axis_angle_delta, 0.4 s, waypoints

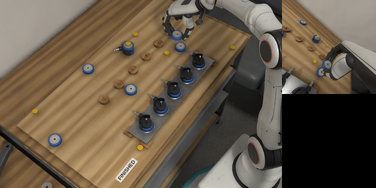R 645 -235 110, 2 -1 -100, 98 20 2, 42, tips 21 35 176, 34 97 178, 9 98 178, -14 61 80, -31 59 72. Base. Camera 5 650 1190, 40 -41 -82, -72 -69 -1

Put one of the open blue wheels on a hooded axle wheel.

position: -12.4 -0.8 2.0; rotation: 0.03 0.13 0.99 6.6; gripper: 2.7; thumb: 0.1 1.4 -0.3; index: -0.1 -0.6 -0.1; middle: 0.0 -0.7 -0.2; ring: 0.0 0.0 0.0; little: 0.1 -0.1 0.0
